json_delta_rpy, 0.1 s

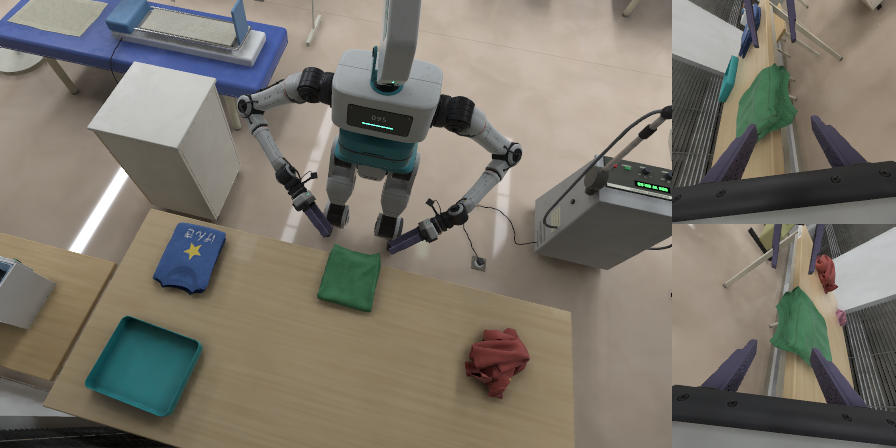R 381 -105 802, 51 75 -42, 64 -1 77, 84. L 384 148 800, 50 -75 -43, -65 0 -76, 85. Base. Camera 997 50 2100, -45 -9 -89, -24 97 2

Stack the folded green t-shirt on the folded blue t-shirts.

{"right": {"position": {"x": 6.3, "y": -2.7, "z": -0.9}, "rotation": {"roll": 0.6, "pitch": -1.3, "yaw": 0.8}}, "left": {"position": {"x": 5.5, "y": 2.2, "z": -1.4}, "rotation": {"roll": -0.7, "pitch": -1.4, "yaw": -0.8}}}
